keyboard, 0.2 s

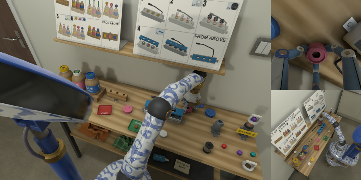R 331 729 660, 2 100 3, -97 1 23, 50, tips 0 -32 145, 29 18 146, -29 17 146. Base. Camera 747, 0 66 75, 100 0 0

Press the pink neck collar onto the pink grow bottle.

> d5 r4 s11 i4 q1 l1 x15
